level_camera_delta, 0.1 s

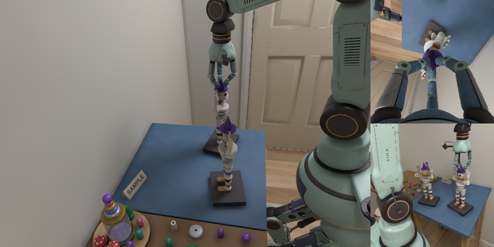R 92 449 853, -1 100 -2, -89 0 45, 13, tips 0 -13 146, 13 8 147, -13 8 146. Base. Camera 1549, -5 59 81, 100 8 0

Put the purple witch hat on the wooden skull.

R500500500500500500504t500497500i503502500m498502500
